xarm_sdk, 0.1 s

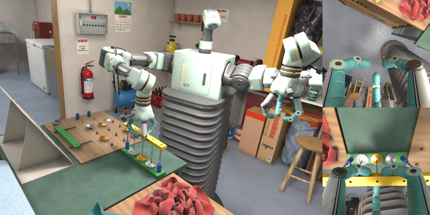R 486 -29 947, -3 0 -100, -71 -71 2, 31, tips 0 -21 132, 19 10 132, -24 15 133. L 323 421 1118, 0 0 -100, 64 -77 0, 31, tips 0 23 132, 20 -12 133, -20 -12 133. Base. Camera 1163 464 1410, -80 -49 -36, -54 84 8
right.set_servo_cartesian([486.0, -29.4, 947.2, 178.7, 1.5, -44.9])
right.set_gripper_position(188)
right.move_thumb(0.0, -21.4, 132.4)
right.move_index(19.0, 9.9, 131.7)
right.move_middle(-24.3, 14.5, 133.3)
left.set_servo_cartesian([323.3, 421.3, 1118.3, -179.8, -0.1, 39.7])
left.set_gripper_position(183)
left.move_thumb(0.0, 23.2, 132.4)
left.move_index(20.3, -11.6, 133.1)
left.move_middle(-20.3, -11.6, 133.1)
base.move(0.0, 0.0, 0.0)

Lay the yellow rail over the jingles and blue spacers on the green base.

right.set_servo_cartesian([485.6, -28.7, 934.7, 178.7, 1.5, -44.9])
right.set_gripper_position(101)
right.move_thumb(0.0, -19.6, 131.4)
right.move_index(15.3, 11.4, 130.6)
right.move_middle(-16.4, 9.5, 129.4)
left.set_servo_cartesian([323.5, 421.2, 1118.3, -179.8, -0.1, 39.7])
left.set_gripper_position(184)
left.move_thumb(0.0, 23.0, 132.3)
left.move_middle(-20.3, -11.6, 133.2)
base.move(0.0, 0.1, 0.0)
